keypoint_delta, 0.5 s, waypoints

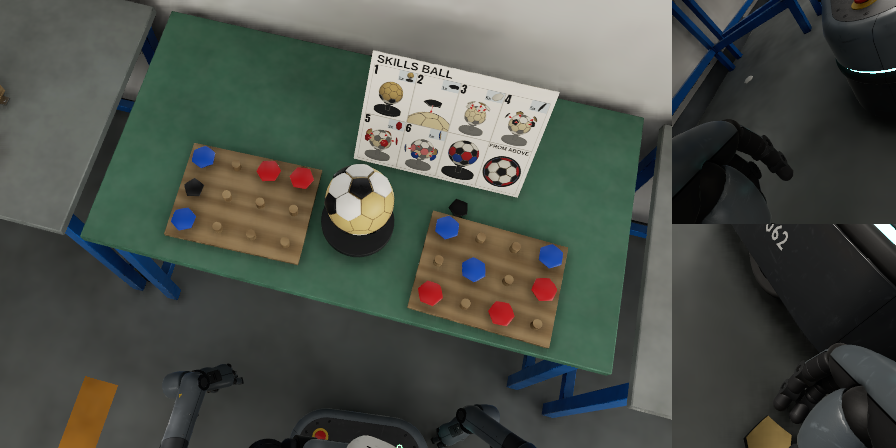R 373 2311 54, 4 100 2, -92 5 -40, 44, tips 17 16 124, 26 77 124, 6 77 124, -13 40 67. L -332 2080 203, -1 100 0, -93 -1 -37, 40, tips 17 -7 124, 27 -84 125, 6 -44 75, -13 -40 66. Base. Camera 2334, 0 95 33, 100 0 0

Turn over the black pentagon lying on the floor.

R500504500504500502496500498t500500500i500500500m500501500r500500500 L500499500496501500505501501t500500500i500500500m500500500r500500500 B500500500
